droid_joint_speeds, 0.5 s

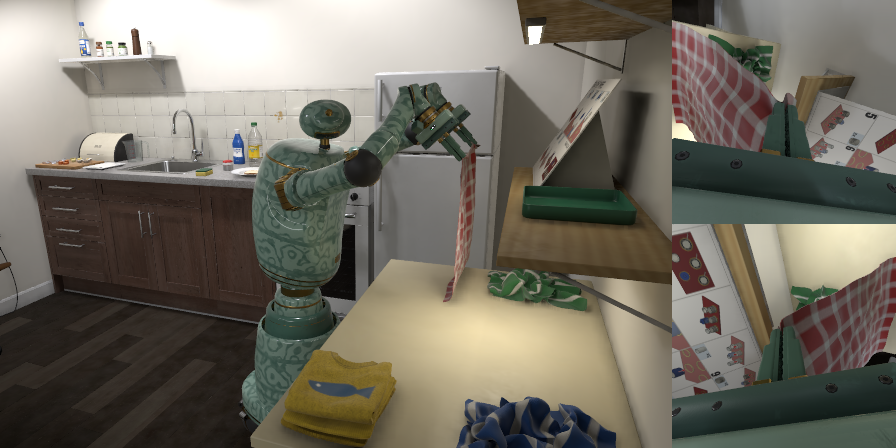R joints 123 35 -65 102 122 -135 23, 575 -178 1201, 69 -4 -73, -73 4 -69, 2. L joints 126 26 -69 94 115 -124 14, 595 104 1205, 69 -3 -72, 72 -4 69, 2. Torso joints 216. Base. Camera 656 -1557 1392, -29 92 -27, 95 30 -2

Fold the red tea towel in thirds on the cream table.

[0.14, -0.11, 0.13, -0.20, -0.11, -0.07, -0.14, 1.00, 0.15, -0.09, 0.10, -0.20, -0.12, 0.00, -0.16, 1.00, -0.001, 0.000, 0.000, 0.000]
